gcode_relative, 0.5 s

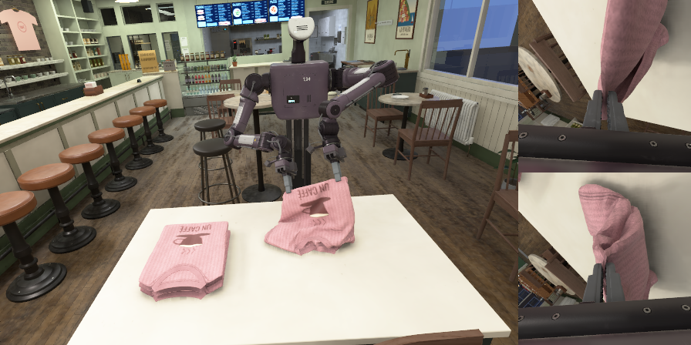R 568 -77 170, 66 10 -75, -70 45 -55, 4. L 626 108 246, 66 10 -75, -70 45 -55, 7. Base. Camera 1638 -106 752, -91 -8 -42, -5 100 -7

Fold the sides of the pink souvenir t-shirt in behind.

T1 G91 G1 X-14.1 Y25.3 Z-24.4 A-7.9 B0.5 C6.5 S1.6
T2 G91 G1 X-36.3 Y39.1 Z-49.9 A-7.9 B0.6 C6.6 S7.6
